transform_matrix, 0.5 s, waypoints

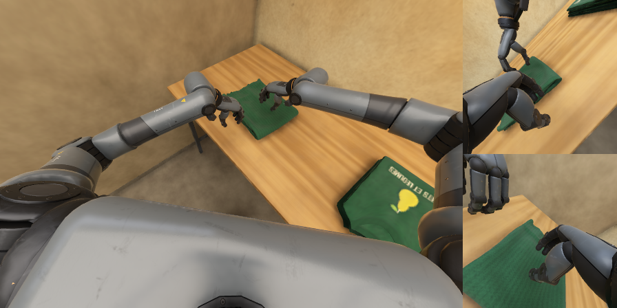R 662 -71 110, 9 11 -99, 64 75 14, 42, tips 17 17 123, 26 76 125, 6 76 125, -15 76 121. L 533 76 109, 0 0 -100, -56 83 0, 41, tips 16 -18 123, 26 -76 125, 6 -76 124, -15 -76 121. Base. Head 9 62. Camera 114 10 621, 46 7 -88, 16 -99 0
right matrix: -0.761 0.643 0.088 0.662 0.649 0.752 0.115 -0.071 0.007 0.144 -0.989 0.110; gripper: 0.042; thumb: 0.017 0.017 0.123; index: 0.026 0.076 0.125; middle: 0.006 0.076 0.125; ring: -0.015 0.076 0.121
left matrix: -0.826 -0.564 0.000 0.533 -0.564 0.826 0.001 0.076 -0.001 0.001 -1.000 0.109; gripper: 0.041; thumb: 0.016 -0.018 0.123; index: 0.026 -0.076 0.125; middle: 0.006 -0.076 0.124; ring: -0.015 -0.076 0.121
base: 0.000 0.000 0.000
head: 0.156 1.083

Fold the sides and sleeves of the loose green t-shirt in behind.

right matrix: -0.733 0.672 0.103 0.676 0.680 0.723 0.124 -0.156 0.009 0.161 -0.987 0.108; middle: 0.006 0.076 0.124
left matrix: -0.357 -0.932 0.054 0.535 -0.934 0.357 -0.009 0.007 -0.011 -0.054 -0.998 0.109
base: 0.000 0.000 0.001
